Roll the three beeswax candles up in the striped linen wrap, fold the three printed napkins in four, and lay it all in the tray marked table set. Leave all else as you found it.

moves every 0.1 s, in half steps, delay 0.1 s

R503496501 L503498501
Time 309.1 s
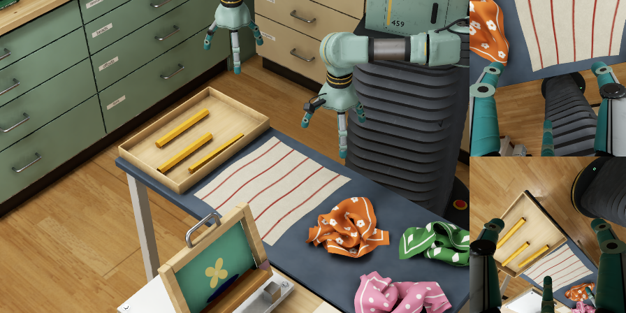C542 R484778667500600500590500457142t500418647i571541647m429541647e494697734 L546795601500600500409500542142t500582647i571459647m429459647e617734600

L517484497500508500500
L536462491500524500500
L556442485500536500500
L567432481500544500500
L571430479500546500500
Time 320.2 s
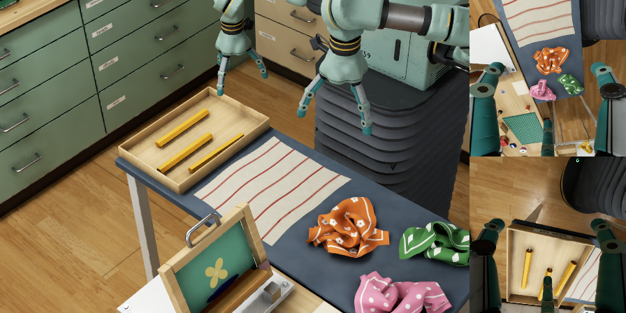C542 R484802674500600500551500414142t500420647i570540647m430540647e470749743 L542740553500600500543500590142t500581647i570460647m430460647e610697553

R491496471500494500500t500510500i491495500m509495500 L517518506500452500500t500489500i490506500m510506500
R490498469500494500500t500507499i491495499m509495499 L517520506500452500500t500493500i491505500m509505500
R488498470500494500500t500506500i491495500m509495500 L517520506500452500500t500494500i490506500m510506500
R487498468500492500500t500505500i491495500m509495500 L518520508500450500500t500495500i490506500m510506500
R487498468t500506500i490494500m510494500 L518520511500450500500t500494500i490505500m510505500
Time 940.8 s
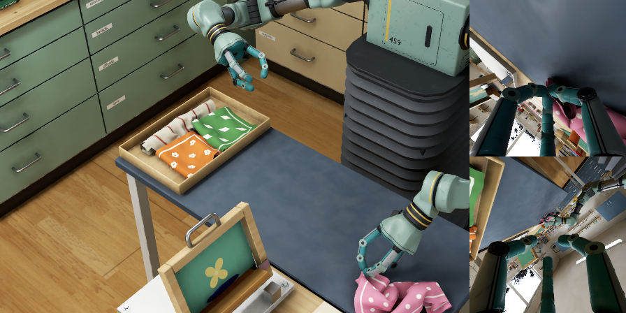C542 R496785644553535423538409485039t500473647i524514647m476514647e497795744 L556822513437572472569569523000t500509642i506496640m495496641e654800556

L506504503502502495500
L506502503502502495500i491505495
L508502502502500495500t500491495i490506494m510507493
L508502502502500495500t500490495
L506502503502500495500
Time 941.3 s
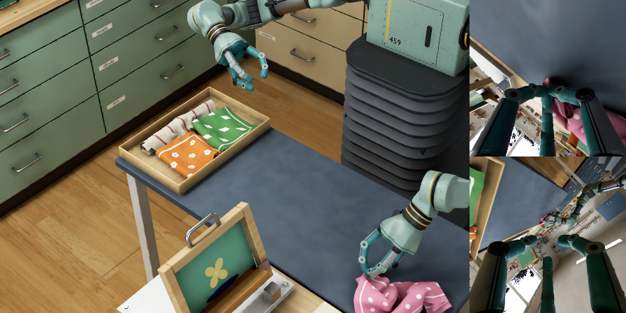C542 R496785644553535423538409485039t500473647i524514647m476514647e497795744 L556823513440575474572566522000t500509643i506496641m495496642e654799556

L505502502502502495500
Lm511507493
L503498501
hold
Lt500490495i489507493m511508493
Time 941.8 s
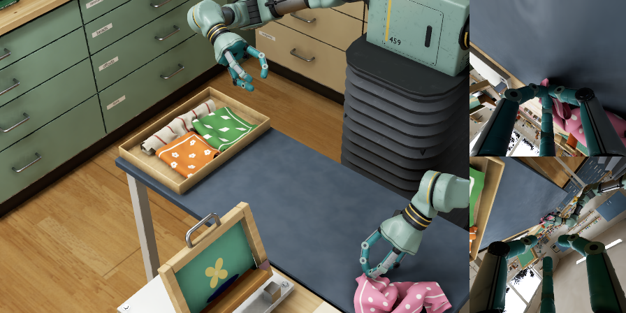C542 R496785644553535423538409485039t500473647i524514647m476514647e497795744 L557824514442577475574563523000t500509644i506496642m495496642e654798555

hold
hold
Lt500489494m512508492
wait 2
L504492500
L504486500
L505480497
L505476497
L507474496
L507472496
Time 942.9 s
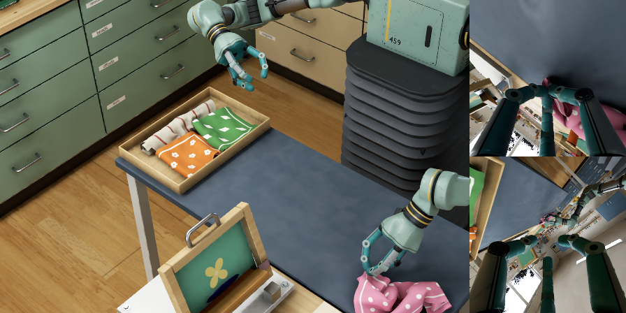C542 R496785644553535423538409485039t500473647i524514647m476514647e497795744 L558822513442577475574563523000t500509644i506496642m495496642e654797554

L509468495499502498500
L509464495500504496500
L509460495499506494500
L510458497499506494500
L511454496499506494500
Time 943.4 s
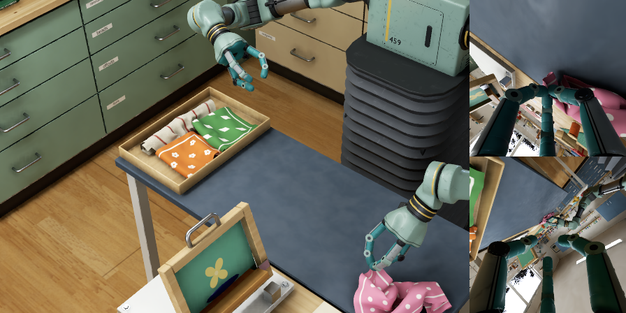C542 R496785644553535423538409485039t500473647i524514647m476514647e497795744 L559816512443578475576562521000t500509644i506496642m495496642e654792552

L511452496499506494500
L512448493500508496500
L513448495502508495500
L510460497
L506476499
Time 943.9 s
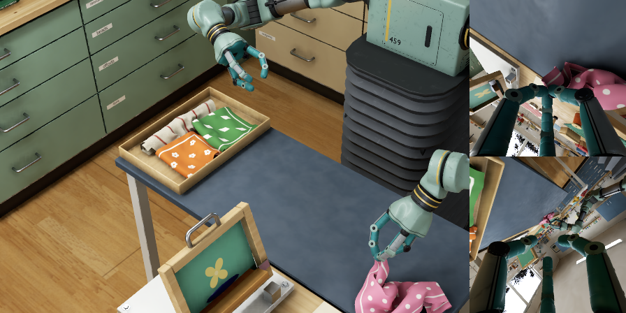C542 R496785644553535423538409485039t500473647i524514647m476514647e497795744 L561806511445580478579559517000t500509644i506496642m495496642e654785549

hold
hold
hold
hold
L508476502496504497500
L513454502495506496500
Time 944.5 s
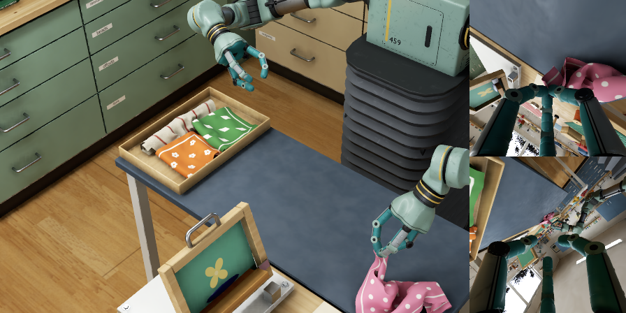C542 R496785644553535423538409485039t500473647i524514647m476514647e497795744 L561804511446581479580558516000t500509644i506496642m495496642e654783548

L518436504494510494500
L519432505496512493500
L518430508496512493500
L517430509496512493500
L515432510496512493500
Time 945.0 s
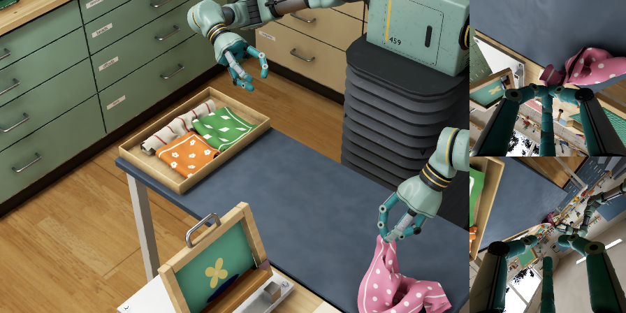C542 R496785644553535423538409485039t500473647i524514647m476514647e497795744 L564792512448583480583555509000t500509644i506496642m495496642e654775546

L515432510496512493500
L514432513496512493500
L515434515495512496500
L513434515495512496500
L513436515495512496500
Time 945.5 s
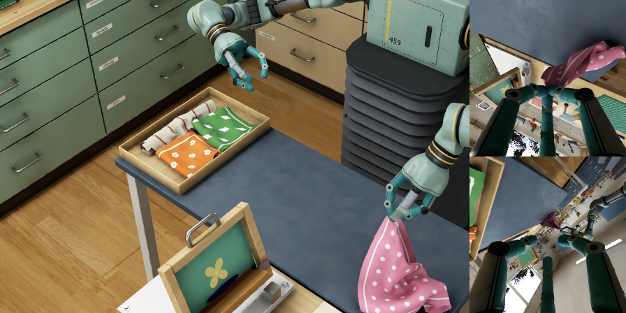C542 R496785644553535423538409485039t500473647i524514647m476514647e497795744 L567779514450584482586551500000t500509644i506496642m495496642e654766544

L510434517496514493500
L509436520496514493500
L508436523496514493500
L507436524495514496500
L506436527495514496500
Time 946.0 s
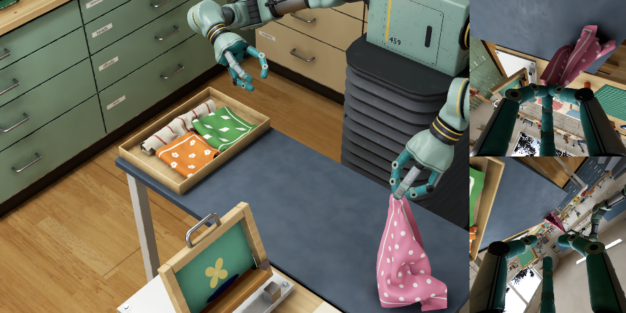C542 R496785644553535423538409485039t500473647i524514647m476514647e497795744 L569767518452586484588547491000t500509644i506496642m495496642e653756543

L502438529495514496500
L501440531496514493500
L501442531496514493500
L501446531496514493500
L500448532495514496500
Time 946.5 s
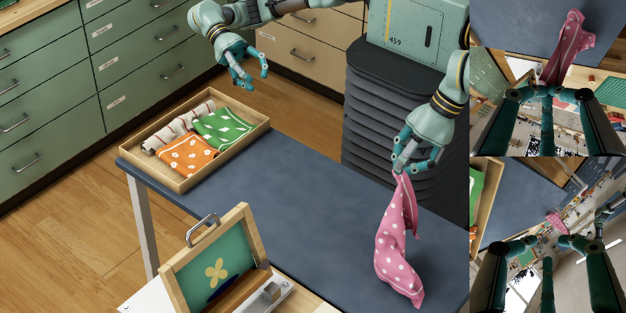C542 R496785644553535423538409485039t500473647i524514647m476514647e497795744 L569755523454588486588543481000t500509644i506496642m495496642e651747543

L497452536495516496500
L496452541496516497500
L494454547498516497500
L490454552496516497500
L484454557496516497500
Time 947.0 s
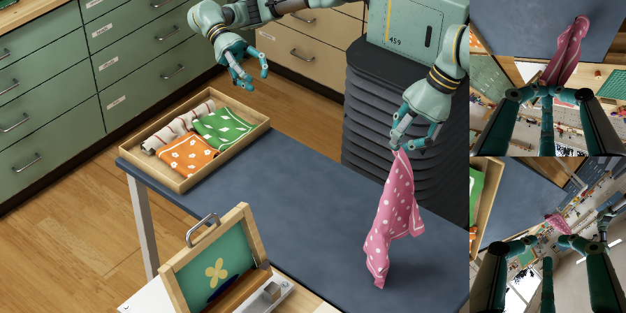C542 R496785644553535423538409485039t500473647i524514647m476514647e497795744 L568746531455588489587540470000t500509644i506496642m495496642e649739544

L479454560496516497500
L476456564496516497500
L475460567496516497500
L475466567496516497500
L473470566498516497500
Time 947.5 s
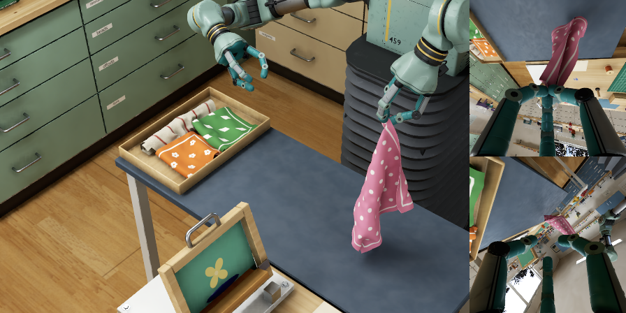C542 R496785644553535423538409485039t500473647i524514647m476514647e497795744 L563737543455589491583538460000t500509644i506496642m495496642e643731546

L472476561498516497500
R503498501 L471480560499516498500
L473486554497514499500
L474490551497512499500
L474492551497512499500
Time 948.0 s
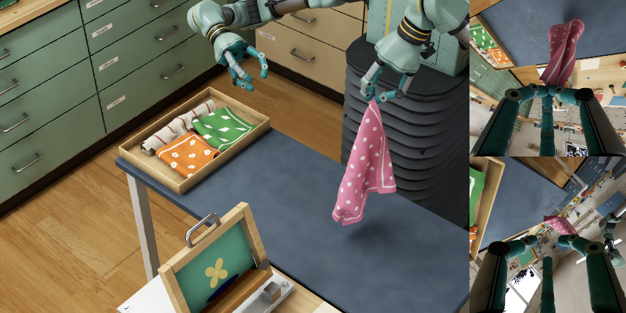C542 R496785644553535423538409485039t500473647i524514647m476514647e497795744 L556733556456590494579535450000t500509644i506496642m495496642e634726549

L476494550497512499500
L473494550497512499500
L475494549497512499500
L472494548497512499500
L474496547497512499500
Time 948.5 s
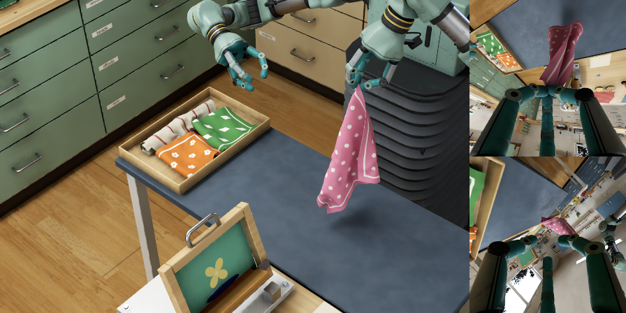C542 R496785644553535423538409485039t500473647i524514647m476514647e497795744 L549733566457590496575533443000t500509644i506496642m495496642e626724551

L474496547498512501500
L474496547498512501500
L473496545498512501500
L471496546497512499500
L472496543497512499500
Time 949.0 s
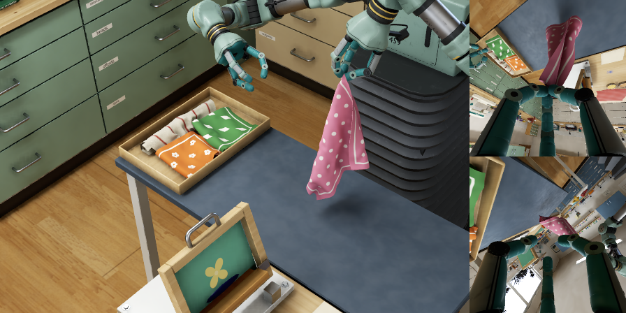C542 R496785644553535423538409485039t500473647i524514647m476514647e497795744 L544732574457590498571533437000t500509644i506496642m495496642e621723553

L469498543497512499500
L470498540497512499500
L470498537497512499500
L481498527
L491498517
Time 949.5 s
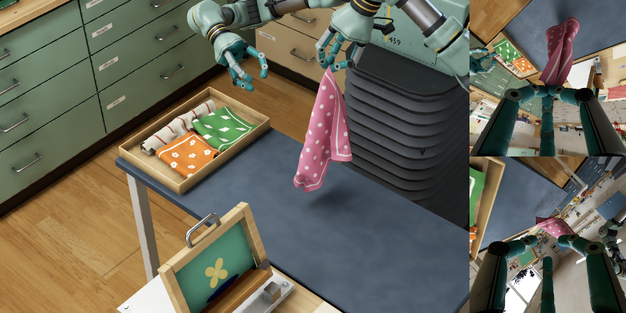C542 R496785644553535423538409485039t500473647i524514647m476514647e497795744 L537732583458591500565531431000t500509644i506496642m495496642e613721557

hold
hold
hold
hold
hold
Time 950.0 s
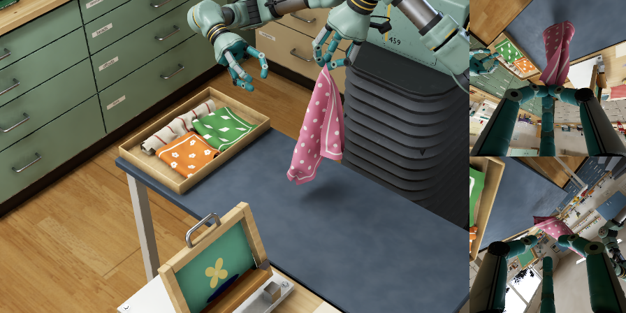C542 R496785644553535423538409485039t500473647i524514647m476514647e497795744 L536732584458591500565530430000t500509644i506496642m495496642e611721558

hold
L504498500
hold
hold
hold
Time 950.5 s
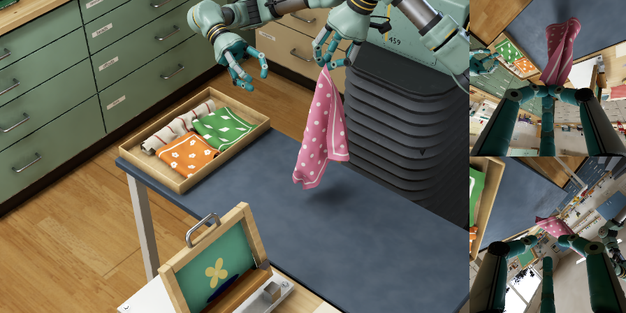C542 R496785644553535423538409485039t500473647i524514647m476514647e497795744 L536732584458591500565530430000t500509644i506496642m495496642e611721558

hold
hold
hold
L504496500
hold
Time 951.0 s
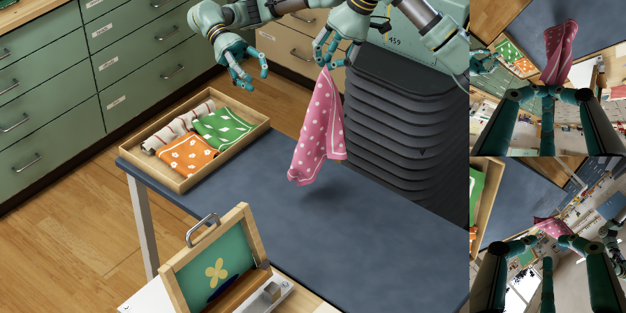C542 R496785644553535423538409485039t500473647i524514647m476514647e497795744 L536732584458591500565530430000t500509644i506496642m495496642e611721558

hold
hold
hold
hold
hold
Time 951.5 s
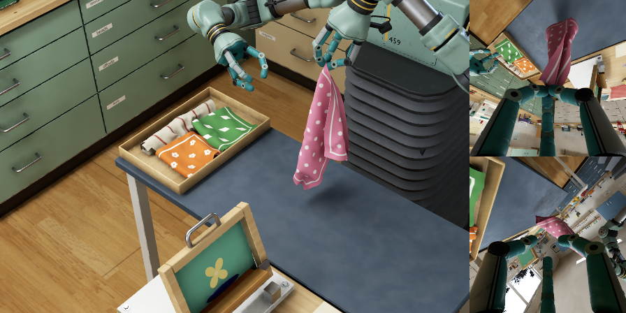C542 R496785644553535423538409485039t500473647i524514647m476514647e497795744 L536732584458591500565530430000t500509644i506496642m495496642e611721558

hold
hold
hold
hold
hold
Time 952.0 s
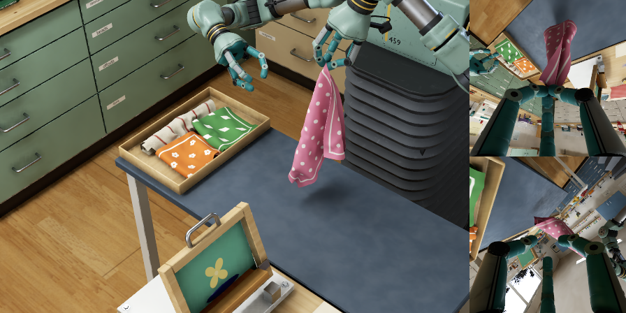C542 R496785644553535423538409485039t500473647i524514647m476514647e497795744 L536732584458591500565530430000t500509644i506496642m495496642e611721558

hold
hold
hold
hold
hold
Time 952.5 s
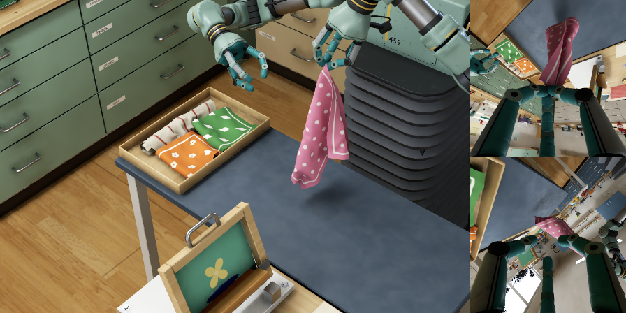C542 R496785644553535423538409485039t500473647i524514647m476514647e497795744 L536732584458591500565530430000t500509644i506496642m495496642e611721558

hold
L501498502494512501500
L499498503489524501500
L498498505485534502500
L498496505484538500500
L497496506484538500500i488507493
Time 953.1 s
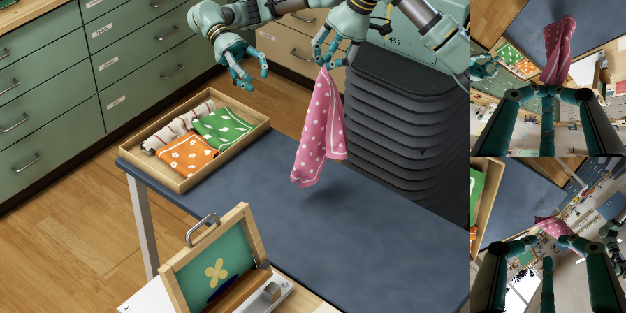C542 R496785644553535423538409485039t500473647i524514647m476514647e497795744 L535732584457590500557527423000t500509644i506496642m495496642e611720558

L497496506484538500500e494496506
L497496506484538500500
L497498506484538500500t500488494i488507492
L497496506482538501500
L497496506482538501500
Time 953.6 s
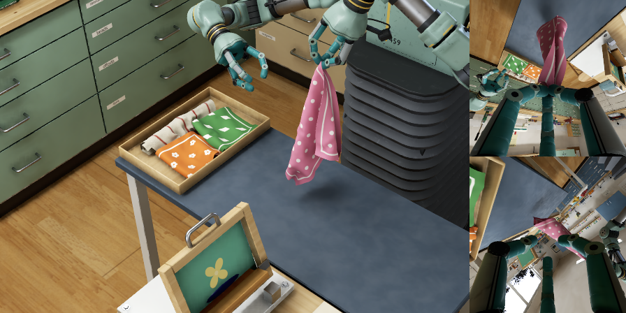C542 R496785644553535423538409485039t500473647i524514647m476514647e497795744 L534732585458591501535517408000t500509644i506497642m495496643e611719559

L497496506482538501500m513508491
L498496505484538500500
L498496505484538500500
L497496506484538500500
L497496506484538500500
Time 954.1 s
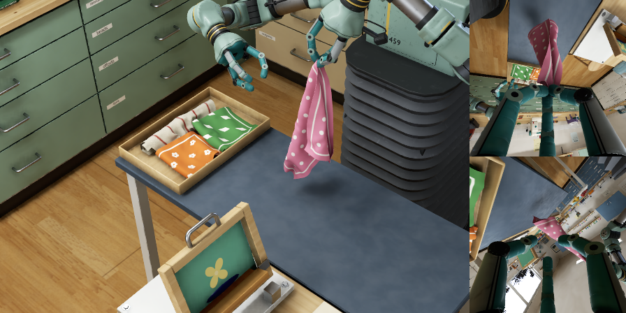C542 R496785644553535423538409485039t500473647i524514647m476514647e497795744 L533732586459591502509506401000t500509645i506496642m495496643e611717560

L497498506484538500500
L497498506482538501500
L498496505482538501500
L498496505483538503500
L498496505485538502500
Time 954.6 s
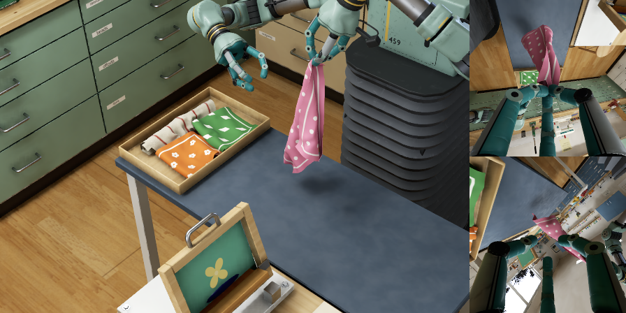C542 R496785644553535423538409485039t500473647i524514647m476514647e497795744 L531732588459591502482494402000t500509645i506496642m495496643e610715562

L497498506485538502500
L497496506484538500500
L497496506484538500500
L497496506484538500500t500488493
L497498506485538502500e490500506
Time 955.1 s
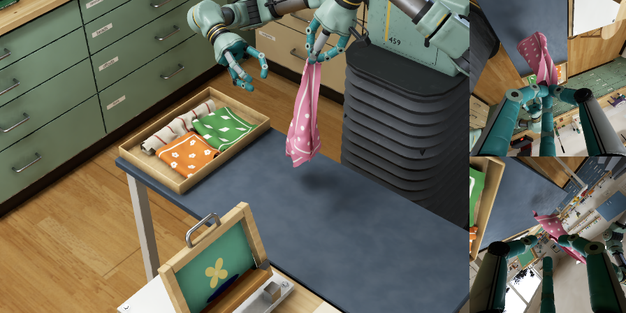C542 R496785644553535423538409485039t500473647i524514647m476514647e497795744 L530732589460591503457484411000t500509645i506497642m495496643e610713563

L497498506485538502500
L498498505485538502500
L498496505485538502500
L499496507482538501500
L497496506482538501500
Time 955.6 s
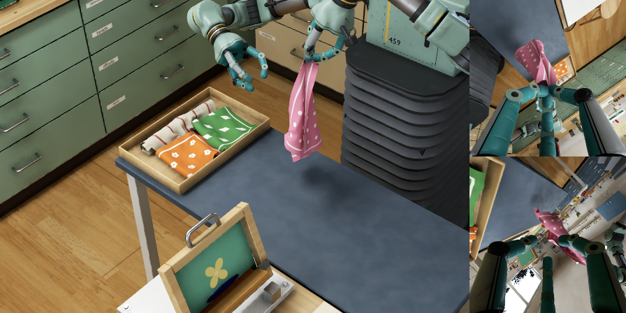C542 R496785644553535423538409485039t500473647i524514647m476514647e497795744 L529732590460592503436474428000t500509645i506497642m495496643e609712564

L497496506482538501500
L497496506485538502500
L497496506485538502500
L498498505485538502500
L498498505484538500500
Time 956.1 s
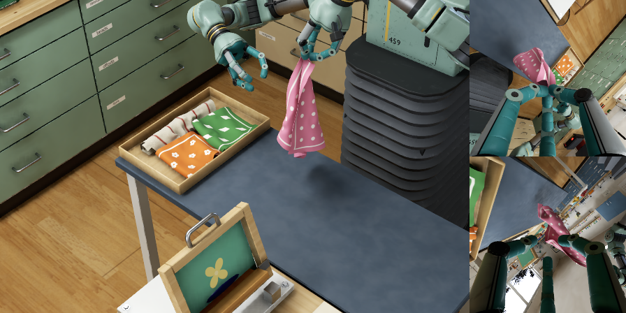C542 R496785644553535423538409485039t500473647i524514647m476514647e497795744 L528731591460592503419467451000t500509645i506497642m495496643e608710565

L498498505485536502500
L498496505489526501500
hold
hold
hold
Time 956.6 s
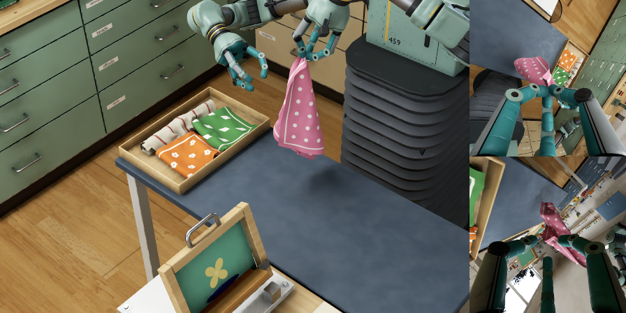C542 R496785644553535423538409485039t500473647i524514647m476514647e497795744 L527731592461592503411463472000t500509645i506497642m495496643e608709566

hold
hold
hold
hold
hold
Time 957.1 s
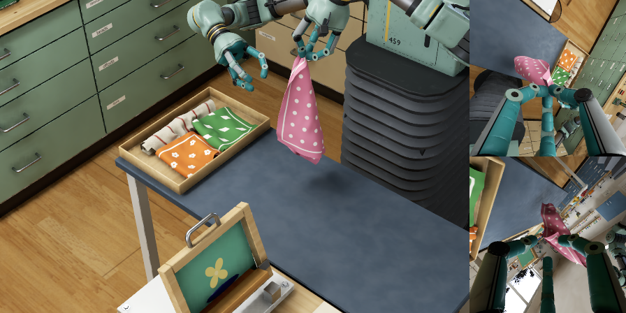C542 R496785644553535423538409485039t500473647i524514647m476514647e497795744 L527731592461592503411463473000t500509645i506497642m495496643e608709566

hold
hold
hold
hold
hold
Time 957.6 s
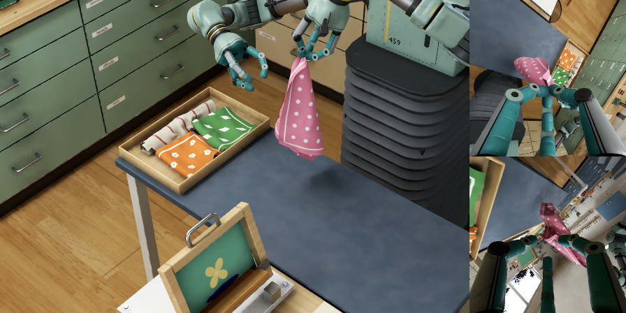C542 R496785644553535423538409485039t500473647i524514647m476514647e497795744 L527731592461592503411463473000t500509645i506497642m495496643e608709566

hold
hold
hold
hold
hold
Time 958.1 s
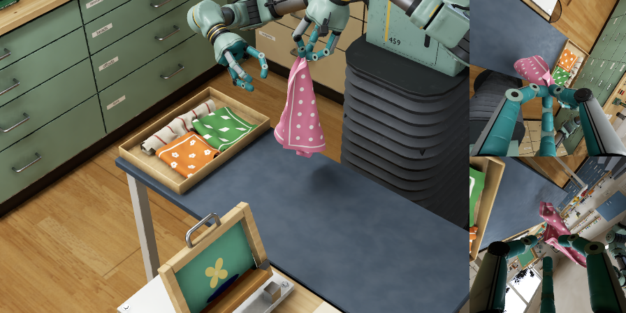C542 R496785644553535423538409485039t500473647i524514647m476514647e497795744 L527731592461592503411463473000t500509645i506497642m495496643e608709566

hold
hold
hold
hold
hold
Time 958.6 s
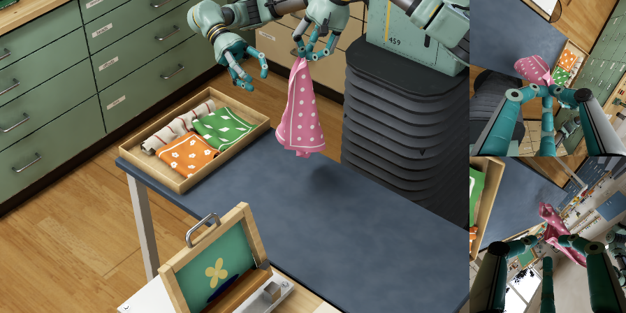C542 R496785644553535423538409485039t500473647i524514647m476514647e497795744 L527731592461592503411463473000t500509645i506497642m495496643e608709566

hold
hold
hold
hold
hold
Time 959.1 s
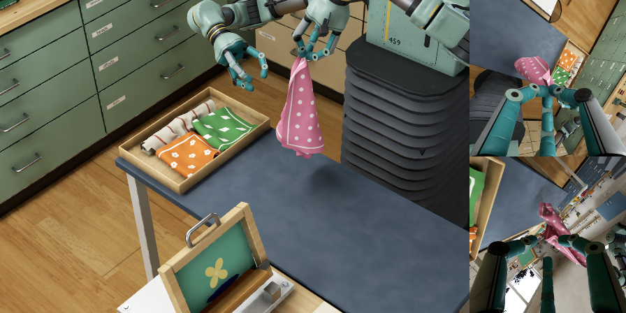C542 R496785644553535423538409485039t500473647i524514647m476514647e497795744 L527731592461592503411463473000t500509645i506497642m495496643e608709566

hold
hold
hold
hold
hold
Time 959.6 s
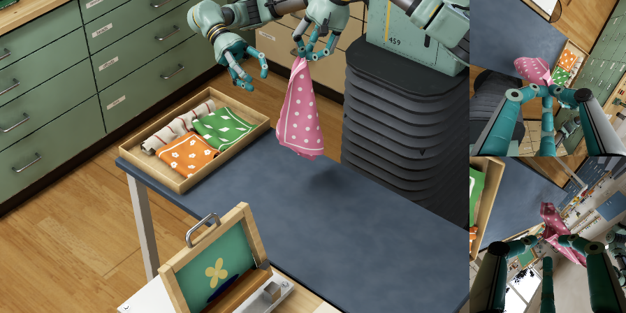C542 R496785644553535423538409485039t500473647i524514647m476514647e497795744 L527731592461592503411463473000t500509645i506497642m495496643e608709566

hold
hold
R510498494494504510500
R517500486488506520500
R523502480484508529500 L504498500
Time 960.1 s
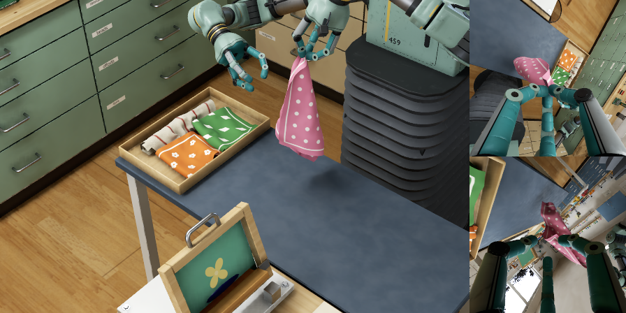C542 R497785644552535422540409486039t500473647i524514647m476514647e497795744 L527731592461592503411463473000t500509645i506497642m495496643e608709566

R526502476482510533500
R526502476482510533500
R526500476482510533500
R525500475483510535500
R525500475481512536500
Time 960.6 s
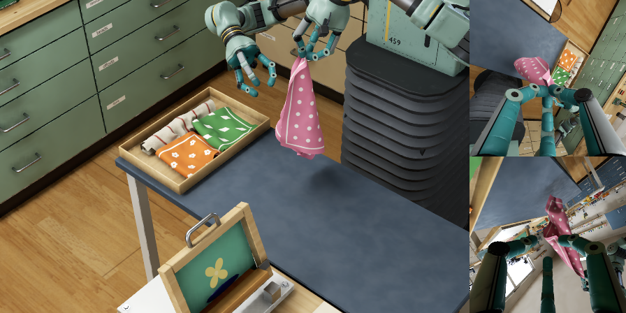C542 R501786639539535415558419493039t500473647i524514647m476514647e500800746 L527731592461592503411463473000t500509645i506497642m495496643e608709566

R525500475481512536500
R525500475480510534500
R525500475482510533500
R526500472482510533500
R526500472482510533500
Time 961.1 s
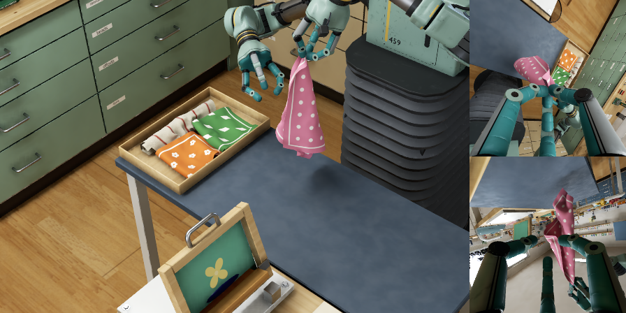C542 R505787633524531408576434498040t500473647i524514647m476514647e504805745 L527731592461592503411463473000t500509645i506497642m495496643e608709566

R526498472480510534500
R524498473480510534500
R526498472483510535500
R524498473483510535500
R526498472482512533500
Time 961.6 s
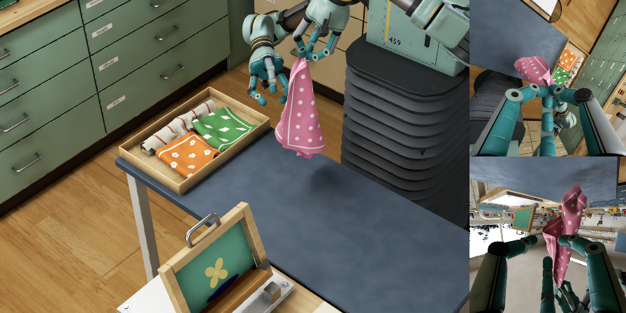C542 R509787627511523403589454499040t500473647i524514647m476514647e508812743 L527731592461592503411463473000t500509645i506497642m495496643e608709566

R525498470482512533500
R525498470482510533500
R523496471482510533500
R525496470482510533500
R524496468482510533500
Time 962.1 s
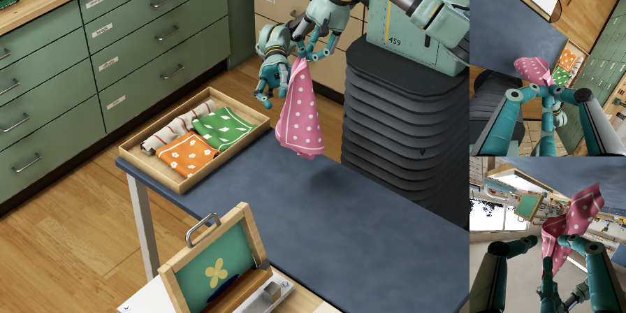C542 R513787621500511401597475497040t500473647i524514647m476514647e515821737 L527731592461592503411463473000t500509645i506497642m495496643e608709566

R523496467482510533500
R523496467482510533500
R523496467482510533500e555546455
R523494467482510533500e564548450
R521494468484510532500e567546448
